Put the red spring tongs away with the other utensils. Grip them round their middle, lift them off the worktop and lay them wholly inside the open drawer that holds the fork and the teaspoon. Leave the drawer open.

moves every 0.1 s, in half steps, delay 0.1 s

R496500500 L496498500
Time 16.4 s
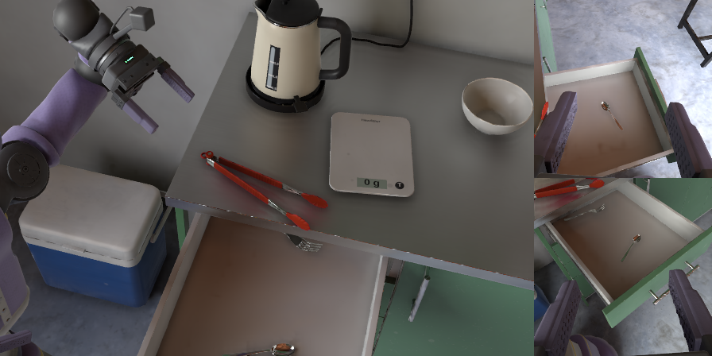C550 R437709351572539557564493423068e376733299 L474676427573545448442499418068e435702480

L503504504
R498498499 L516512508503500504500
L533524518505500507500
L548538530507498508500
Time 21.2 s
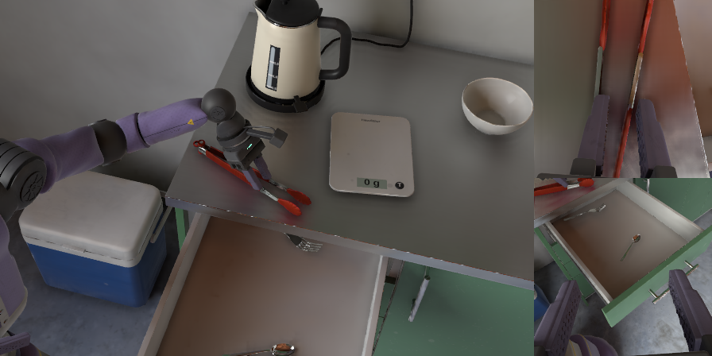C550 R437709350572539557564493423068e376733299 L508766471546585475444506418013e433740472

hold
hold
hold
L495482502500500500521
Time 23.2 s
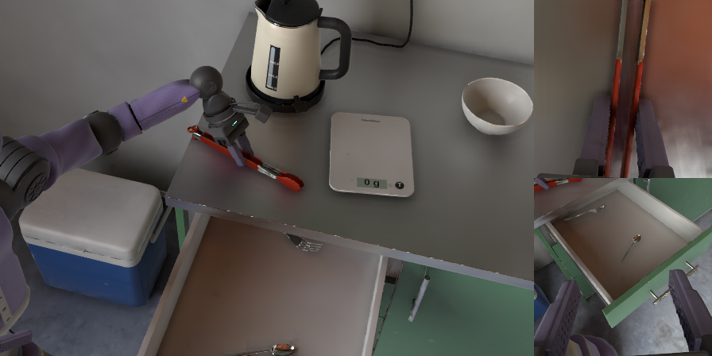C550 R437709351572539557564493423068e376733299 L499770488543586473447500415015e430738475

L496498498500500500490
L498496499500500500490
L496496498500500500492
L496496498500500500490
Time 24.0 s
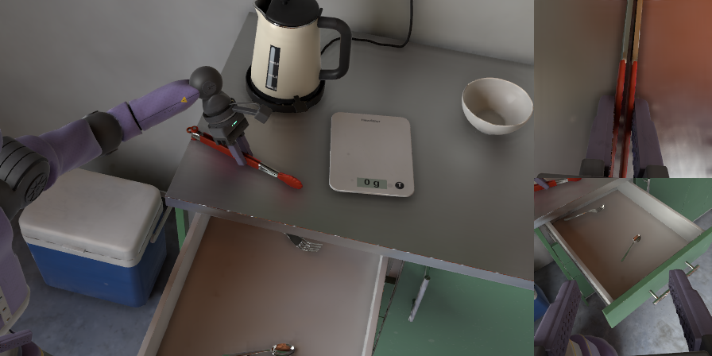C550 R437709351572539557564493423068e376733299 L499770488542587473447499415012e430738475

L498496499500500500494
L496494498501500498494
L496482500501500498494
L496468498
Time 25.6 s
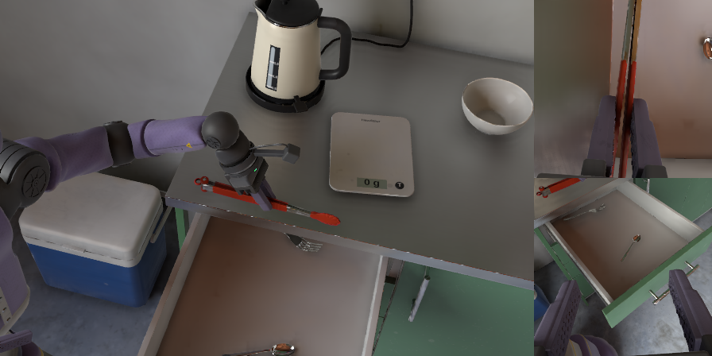C550 R437709351572539557564493423068e375733299 L511756447548587485470501405011e440739469

L515548438499494497500
L510560452
L505564467
L501560480
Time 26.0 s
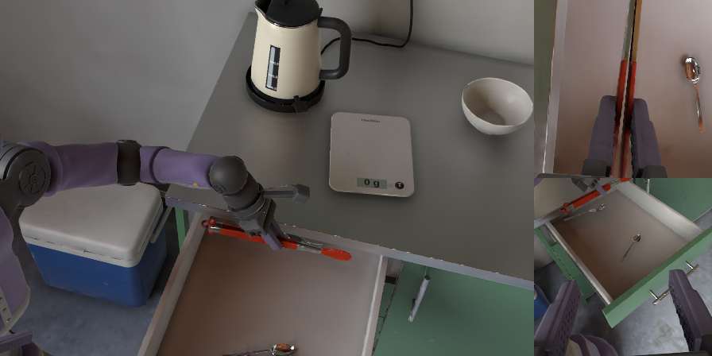C550 R437709350572539557564493423068e375732299 L516769432549586488475500403011e443745460

L498546490
L497530496
L496516500
hold
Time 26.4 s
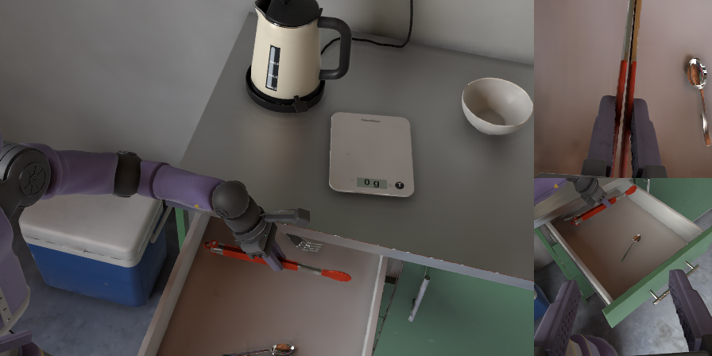C550 R437709351572539557564493423068e375732299 L516778431549586487475500403011e442747459

hold
hold
L498512499
L498532499
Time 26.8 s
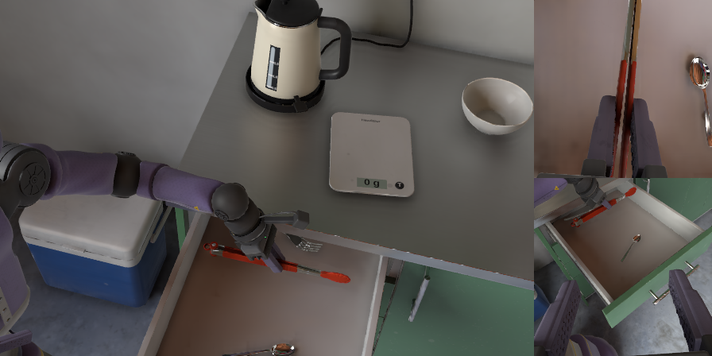C550 R437709351572539557564493423068e375733299 L516779431549586488475500403011e442747459

L496556498499502502500
L496572500
L496574500
L496566500
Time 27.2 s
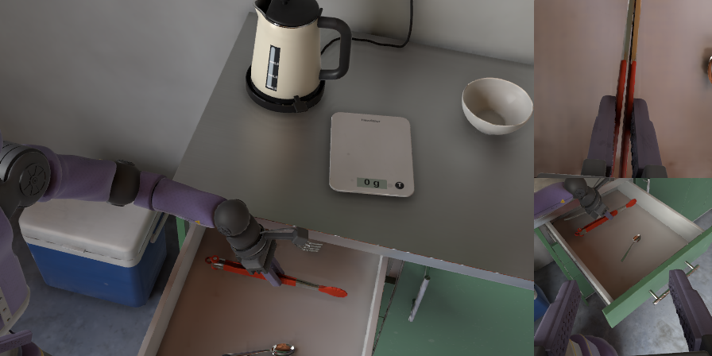C550 R437709350572539557564493423068e375733299 L516793431548587487474500403011e440751457

L494550499
L496534500
L496524500
L496516500
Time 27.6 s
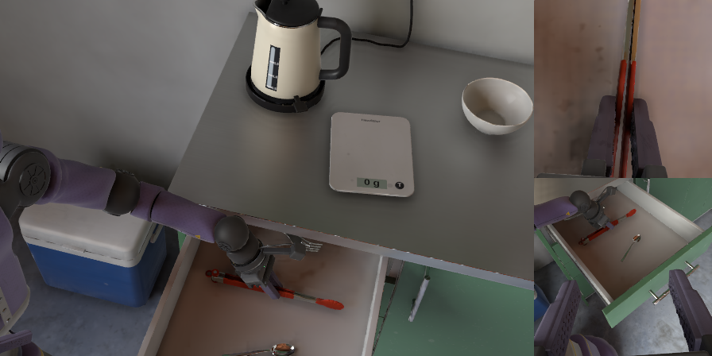C550 R437709350572539557564493423068e375732299 L516804431548587487474500403011e440753453

L497508501
L498500499
hold
hold
L498498499500500500540
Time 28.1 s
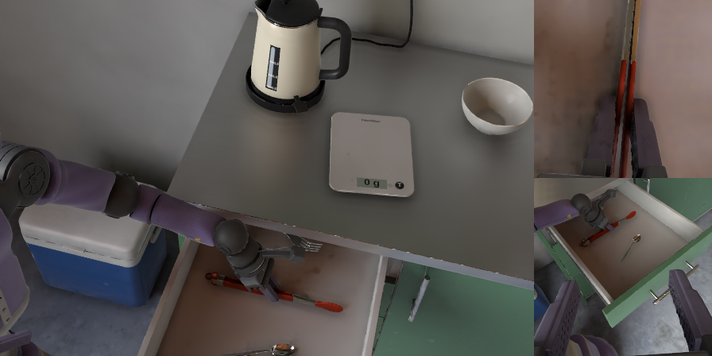C550 R437709350572539557564493423068e376733299 L516805431548587487474500403011e440754452

L498498499500500500540
L497498501500500500540
L497498501500500500540
L497498501500500500530
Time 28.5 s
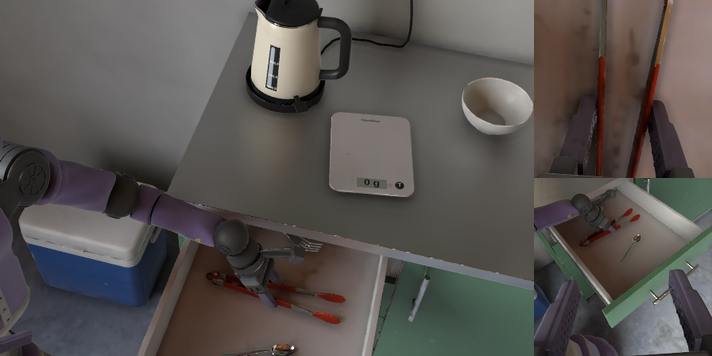C550 R437709350572539557564493423068e376733299 L516805430548587487474500403051e440754452

hold
hold
hold
L497488501
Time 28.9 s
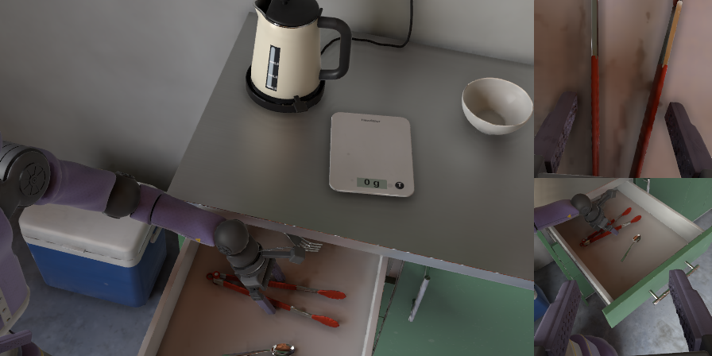C550 R437709350572539557564493423068e376733299 L516805431548587487474500403068e440754452

L496472500e499500502
L491448500
L486424502
L482406505
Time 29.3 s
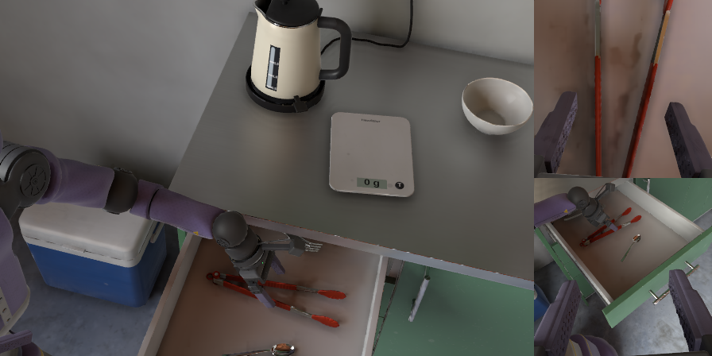C550 R437709350572539557564493423068e376733299 L515797431548587487474500403068e439753454

L477398506
L472398507
L470404507
L471420506e503480517
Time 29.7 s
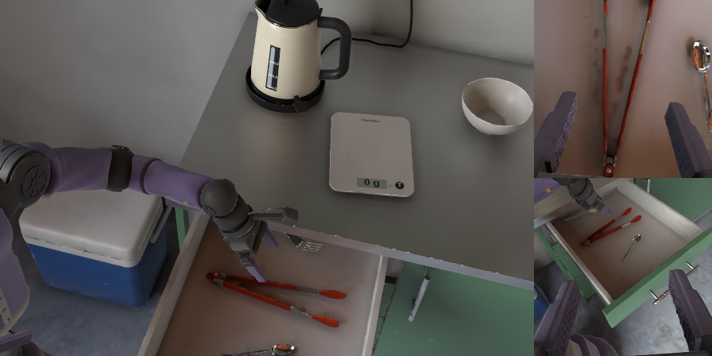C550 R437709351572539557564493423068e376733299 L510775432548587487474500403068e438747463

L478442505
L485466504
hold
hold
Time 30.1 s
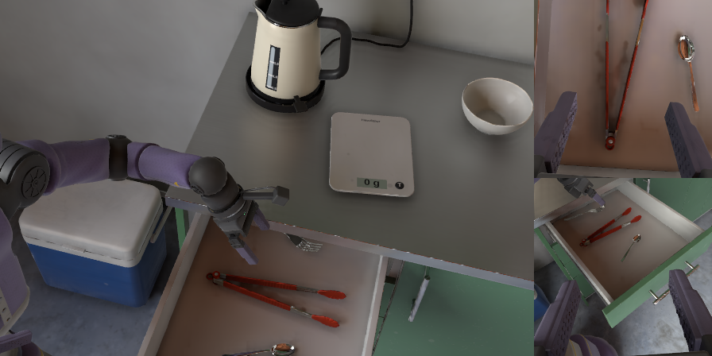C550 R437709350572539557564493423068e376733299 L506765433548587487474500403068e438744466

hold
hold
hold
hold
